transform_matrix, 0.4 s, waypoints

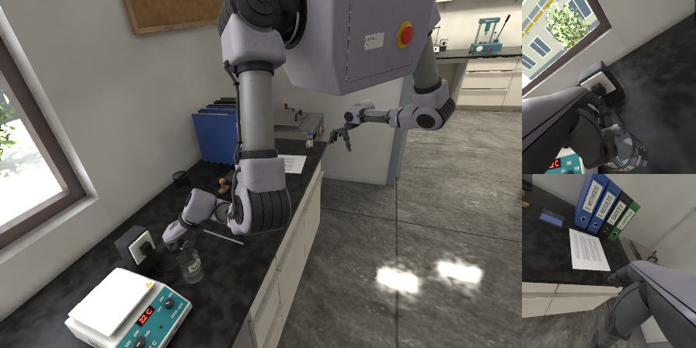R 386 -399 183, 0 0 -100, 100 0 0, 96, tips 15 -12 123, 26 106 124, 5 106 125, -16 106 122, -40 102 103. L 263 442 127, 0 0 -100, -63 -78 0, 0, tips 16 -35 108, 21 -53 109, 5 -45 64, -12 -42 57, -27 -39 52. Base. Camera -443 495 758, 76 -40 -51, -52 -85 -10
right matrix: 0.000 1.000 -0.001 0.386 1.000 0.000 0.002 -0.399 0.002 -0.001 -1.000 0.183; gripper: 0.096; thumb: 0.015 -0.012 0.123; index: 0.026 0.106 0.124; middle: 0.005 0.106 0.125; ring: -0.016 0.106 0.122; little: -0.040 0.102 0.103
left matrix: 0.779 -0.628 0.002 0.263 -0.628 -0.779 -0.001 0.442 0.002 -0.001 -1.000 0.127; gripper: 0.000; thumb: 0.016 -0.035 0.108; index: 0.021 -0.053 0.109; middle: 0.005 -0.045 0.064; ring: -0.012 -0.042 0.057; little: -0.027 -0.039 0.052
base: 0.000 0.000 0.000

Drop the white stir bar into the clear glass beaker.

right matrix: 0.000 1.000 0.000 0.387 1.000 0.000 0.000 -0.400 0.000 0.000 -1.000 0.183; index: 0.026 0.105 0.124
left matrix: 0.767 -0.641 0.002 0.245 -0.641 -0.767 -0.001 0.447 0.002 -0.001 -1.000 0.108; thumb: 0.017 -0.039 0.107; index: 0.021 -0.049 0.107; middle: 0.005 -0.044 0.065; ring: -0.012 -0.043 0.057; little: -0.027 -0.039 0.053
